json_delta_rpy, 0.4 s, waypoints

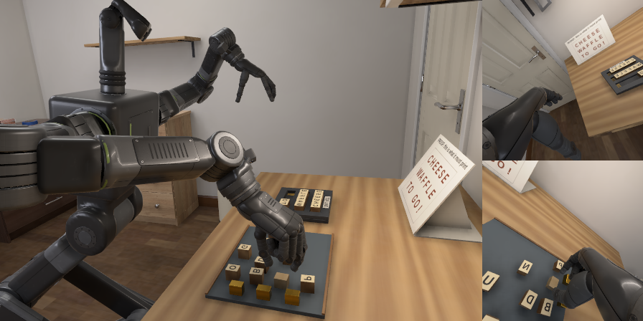R 490 -318 58, 0 0 -100, 97 -24 0, 18, tips 15 24 124, 16 70 126, 6 44 74, -10 40 66, -21 39 59. L 390 319 283, 0 0 -100, -100 0 0, 96, tips 15 12 123, 21 -106 124, 4 -106 125, -13 -107 122, -28 -104 102. Base. Camera 508 -850 406, -14 95 -28, 99 14 -5

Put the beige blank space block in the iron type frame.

{"right": {"position": {"x": 0.2, "y": -0.5, "z": -25.2}, "rotation": {"roll": 0.0, "pitch": 0.0, "yaw": 0.5}, "thumb": {"thumb_x": 0.1, "thumb_y": -0.2, "thumb_z": 0.0}, "index": {"index_x": -0.1, "index_y": -0.2, "index_z": 0.0}, "middle": {"middle_x": -0.1, "middle_y": 0.2, "middle_z": -0.1}, "ring": {"ring_x": 0.0, "ring_y": 0.2, "ring_z": -0.9}, "little": {"little_x": 0.3, "little_y": 0.2, "little_z": 0.1}}, "left": {"position": {"x": -0.1, "y": 0.1, "z": 0.0}}, "base": {"forward": 0.1, "left": 0.0, "turn_left": 0.0}}
